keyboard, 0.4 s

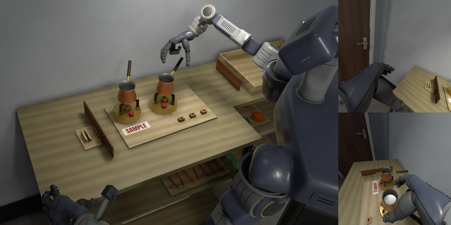R 92 804 1222, -5 85 -52, -100 -1 9, 86, tips 15 -4 125, 24 97 126, 7 98 126, -10 40 66, -21 39 60. L -187 783 525, -4 62 78, 97 20 -11, 96, tips 15 12 123, 21 -106 124, 4 -106 125, -13 -107 122, -28 -104 102. Base. Camera 1052, 5 67 74, 100 -8 0

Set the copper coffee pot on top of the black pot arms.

R> d5 r8 s2 x1
